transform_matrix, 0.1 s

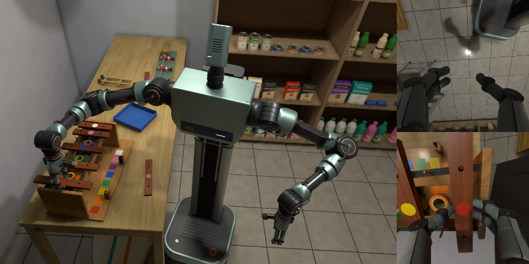R 434 -528 203, 1 -1 -100, 98 18 1, 31, tips 0 -24 145, 12 24 146, -12 24 146. L 309 381 76, 0 0 -100, -99 -14 0, 48, tips 0 33 145, 12 -32 146, -12 -31 147. Base. Camera 1070 201 1260, -72 -18 -67, -29 96 5
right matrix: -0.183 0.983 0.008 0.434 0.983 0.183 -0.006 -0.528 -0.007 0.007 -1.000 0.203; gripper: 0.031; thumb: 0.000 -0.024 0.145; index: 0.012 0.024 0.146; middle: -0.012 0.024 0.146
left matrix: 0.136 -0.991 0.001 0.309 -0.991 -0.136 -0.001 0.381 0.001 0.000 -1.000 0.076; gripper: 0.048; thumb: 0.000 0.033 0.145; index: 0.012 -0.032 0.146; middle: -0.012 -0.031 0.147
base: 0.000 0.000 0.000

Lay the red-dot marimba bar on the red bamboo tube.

right matrix: -0.183 0.983 0.009 0.434 0.983 0.183 -0.006 -0.528 -0.007 0.008 -1.000 0.201; gripper: 0.032; thumb: 0.000 -0.025 0.145; index: 0.012 0.026 0.146; middle: -0.012 0.026 0.146
left matrix: 0.136 -0.991 0.000 0.309 -0.991 -0.136 -0.001 0.381 0.001 0.000 -1.000 0.076; middle: -0.012 -0.032 0.147
